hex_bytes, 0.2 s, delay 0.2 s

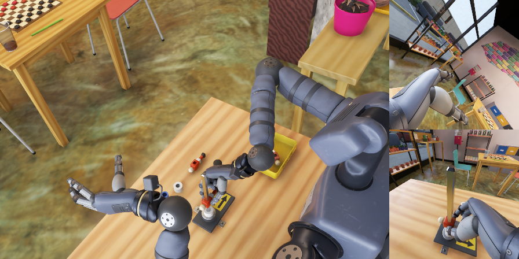R -50 975 550, -33 85 -42, -80 -1 60, 9, tips 17 30 124, 16 62 125, 7 45 63, -10 43 56, -22 42 51. L -297 680 468, -51 4 86, 86 -2 51, 96, tips 15 12 123, 21 -106 124, 4 -106 125, -13 -107 122, -28 -104 102. Camera 1082, -7 76 65, 100 10 0

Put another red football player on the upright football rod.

7C97FE856800800800FFF800800800800800800800800800800800800800800800800800800800800800000800800800800800800800800800800800800800800800
